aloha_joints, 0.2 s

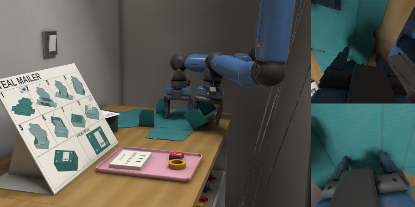R joints -8 2 89 0 -92 -82, 441 -161 15, 0 0 -100, 100 0 0, 86. L joints -53 -3 98 -6 -91 -37, 311 -57 34, 14 0 -99, -99 -1 -14, 80. Torso joints 782. Camera 83 1412 401, 27 -94 -20, -96 -28 0
[-0.931, -0.045, 1.706, -0.110, -1.580, -0.639, 0.85, -0.148, 0.036, 1.561, -0.001, -1.599, -1.424, 0.92, 0.782]

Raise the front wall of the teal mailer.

[-0.870, 0.014, 1.688, -0.081, -1.634, -0.702, 0.59, -0.146, 0.035, 1.513, 0.000, -1.550, -1.433, 0.95, 0.781]
